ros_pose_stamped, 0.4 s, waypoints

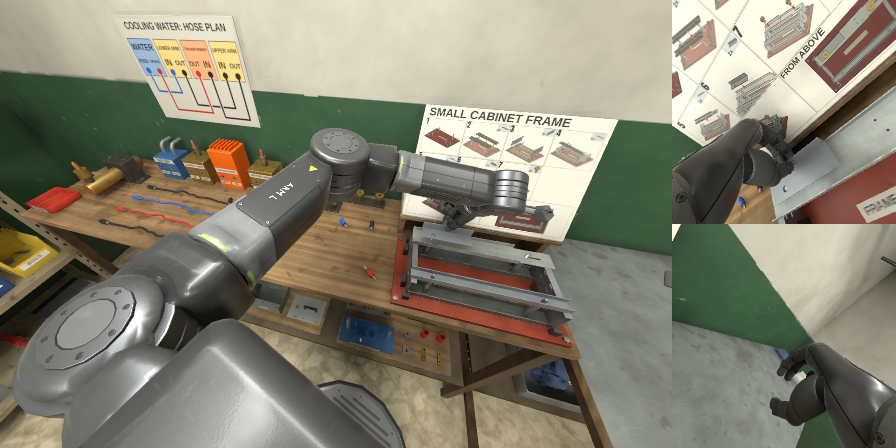R 501 -410 237, 34 -42 -84, 75 -42 51, 33, tips 15 23 124, 24 70 125, 7 71 125, -10 40 66, -22 39 60. L 587 28 124, -7 16 -98, -95 -33 1, 0, tips 15 -42 124, 24 -54 125, 6 -54 125, -10 -43 56, -22 -42 51. Base. Head 34 46. Camera 67 43 578, 56 40 -72, 56 -83 -1
right_pose: {position: {x: 0.5015, y: -0.4105, z: 0.2368}, orientation: {x: 0.841, y: 0.464, z: 0.048, w: 0.275}}
right_gripper: {position: 0.0327}
right_thumb: {thumb_x: 0.0149, thumb_y: 0.0229, thumb_z: 0.1241}
right_index: {index_x: 0.0235, index_y: 0.0701, index_z: 0.1249}
right_middle: {middle_x: 0.0065, middle_y: 0.0709, middle_z: 0.1251}
right_ring: {ring_x: -0.0101, ring_y: 0.0401, ring_z: 0.0658}
right_little: {little_x: -0.0217, little_y: 0.0389, little_z: 0.0596}
left_pose: {position: {x: 0.5870, y: 0.0277, z: 0.1238}, orientation: {x: -0.811, y: 0.578, z: 0.074, w: 0.046}}
left_gripper: {position: 0.0000}
left_thumb: {thumb_x: 0.0154, thumb_y: -0.0418, thumb_z: 0.1243}
left_index: {index_x: 0.0239, index_y: -0.0537, index_z: 0.1250}
left_middle: {middle_x: 0.0063, middle_y: -0.0541, middle_z: 0.1249}
left_ring: {ring_x: -0.0100, ring_y: -0.0433, ring_z: 0.0558}
left_little: {little_x: -0.0218, little_y: -0.0416, little_z: 0.0512}
base: {forward: 0.0000, left: 0.0000, turn_left: 0.000}
head: {pan: 0.600, tilt: 0.798}

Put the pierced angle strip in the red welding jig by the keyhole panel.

right_pose: {position: {x: 0.5015, y: -0.4107, z: 0.2368}, orientation: {x: 0.841, y: 0.464, z: 0.048, w: 0.275}}
right_gripper: {position: 0.0326}
right_thumb: {thumb_x: 0.0151, thumb_y: 0.0232, thumb_z: 0.1241}
right_middle: {middle_x: 0.0065, middle_y: 0.0704, middle_z: 0.1253}
right_ring: {ring_x: -0.0102, ring_y: 0.0406, ring_z: 0.0653}
right_little: {little_x: -0.0215, little_y: 0.0389, little_z: 0.0597}
left_pose: {position: {x: 0.5869, y: 0.0276, z: 0.1086}, orientation: {x: -0.811, y: 0.578, z: 0.073, w: 0.047}}
left_thumb: {thumb_x: 0.0173, thumb_y: -0.0576, thumb_z: 0.1182}
left_index: {index_x: 0.0218, index_y: -0.0452, index_z: 0.1215}
left_middle: {middle_x: 0.0052, middle_y: -0.0476, middle_z: 0.1220}
left_ring: {ring_x: -0.0101, ring_y: -0.0435, ring_z: 0.0555}
left_little: {little_x: -0.0211, little_y: -0.0407, little_z: 0.0520}
base: {forward: 0.0000, left: -0.0001, turn_left: 0.000}
